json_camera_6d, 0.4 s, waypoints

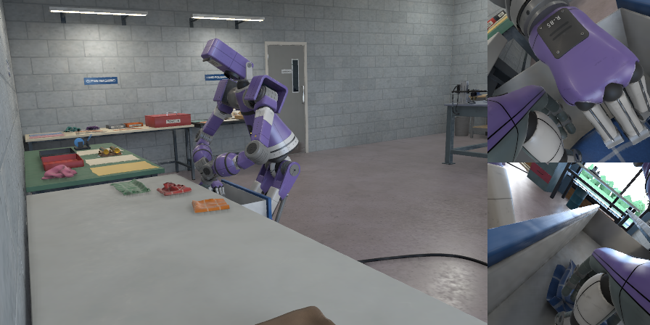R -135 206 2178, 10 99 11, 62 2 -79, 23, tips 15 28 125, 21 66 126, 4 66 125, -12 66 122. L -202 219 2126, 10 99 11, 62 3 -79, 23, tips 15 -28 124, 21 -66 125, 4 -66 125, -13 -66 121. Base. Camera 1257, -5 -98 -18
{"right": {"position": [-0.135, 0.206, 2.178], "rotation": [0.781, -0.144, 0.607, 0.616, 0.025, -0.787], "gripper": 0.023, "thumb": [0.015, 0.028, 0.125], "index": [0.021, 0.066, 0.126], "middle": [0.004, 0.066, 0.125], "ring": [-0.012, 0.066, 0.122]}, "left": {"position": [-0.202, 0.219, 2.126], "rotation": [0.780, -0.143, 0.609, 0.619, 0.027, -0.785], "gripper": 0.023, "thumb": [0.015, -0.028, 0.124], "index": [0.021, -0.066, 0.125], "middle": [0.004, -0.066, 0.125], "ring": [-0.013, -0.066, 0.121]}, "base": [0.000, 0.000, 0.000]}

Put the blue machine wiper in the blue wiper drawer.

{"right": {"position": [-0.146, 0.184, 2.184], "rotation": [0.780, -0.147, 0.608, 0.621, 0.064, -0.782], "gripper": 0.023, "thumb": [0.015, 0.027, 0.125], "index": [0.021, 0.067, 0.126], "middle": [0.004, 0.066, 0.125], "ring": [-0.012, 0.067, 0.122]}, "left": {"position": [-0.212, 0.197, 2.132], "rotation": [0.780, -0.150, 0.608, 0.622, 0.070, -0.780], "gripper": 0.023, "thumb": [0.015, -0.027, 0.124], "index": [0.021, -0.067, 0.125], "middle": [0.004, -0.067, 0.125], "ring": [-0.013, -0.067, 0.121]}, "base": [0.000, 0.000, 0.000]}
